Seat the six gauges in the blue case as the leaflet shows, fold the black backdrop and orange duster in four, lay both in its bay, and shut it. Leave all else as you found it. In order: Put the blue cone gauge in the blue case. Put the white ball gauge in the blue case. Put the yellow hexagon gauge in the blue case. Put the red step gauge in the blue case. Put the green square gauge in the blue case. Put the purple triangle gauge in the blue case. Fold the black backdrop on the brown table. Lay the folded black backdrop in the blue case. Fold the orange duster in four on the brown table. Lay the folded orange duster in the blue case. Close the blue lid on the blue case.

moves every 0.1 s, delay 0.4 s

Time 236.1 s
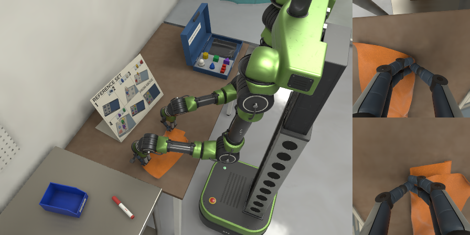C552 R485836497500600500585500448000t500497643i512503645m488503645e582773515 L452836443501600500415501552000t500506645i512495646m488495647e553776424

Ri500503500 Li500497500
hold
hold
hold
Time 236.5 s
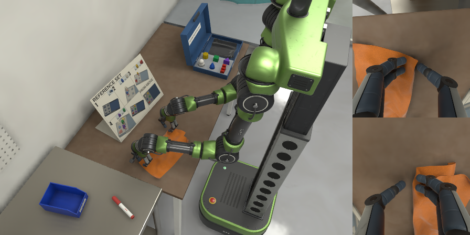C552 R485836497500600500585500448026t500477645i512521647m488519646e582773515 L452836443500600500415500552029t500524645i512478647m488478646e553776424

R501494500 L501494500
R501488500 L501488500
R501479500 L501479500
R501473500 L501472501
R501467500 L501466501
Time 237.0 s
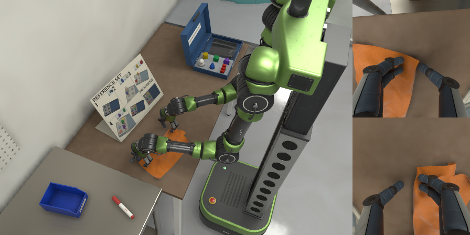C552 R485836497500600500585500448030t500476645i512523646m488523647e582773515 L452836443500600500415500552031t500524646i512477646m488477647e553776424

R502466500 L502465500t500502500i500498500m500498500
R506475496 L508475495499503500500
R512488490 L515489489498508501500
R521498481 L527501479496516501500
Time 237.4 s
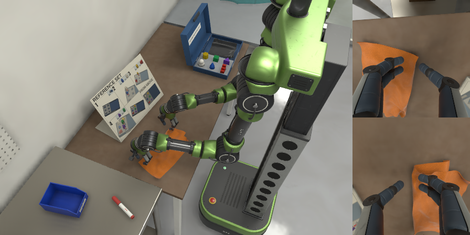C552 R485828497500600500585500448030t500476645i512523646m488523647e582773515 L452828443500600500415500552031t500524646i512477646m488477647e553776424

R529502473 L537507471494522501500
R538503465500499500500 L543508465492525502500
R544504460 L543508465492525501500
R543503461 L536507471493521501500
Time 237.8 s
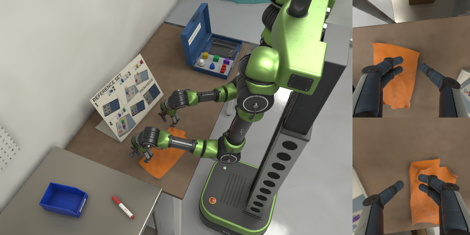C552 R488822494500600500585500448030t500476645i512523646m488523647e584774515 L456822440499600498419501559034t500526646i512475647m488475647e557777423

R538504465 L526505479495516500500
R529503473 L515503488497510500500
R521502481 L507501495
R512501489
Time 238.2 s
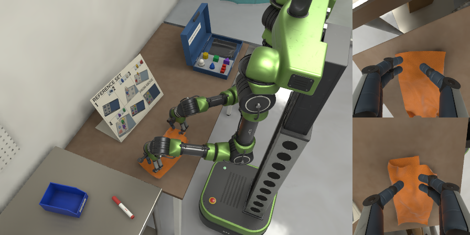C552 R502823481499600500586501449030t500476645i512523646m488523647e592775515 L470825428495599490440505579034t500526646i512475647m488475647e570777422

hold
hold
hold
hold
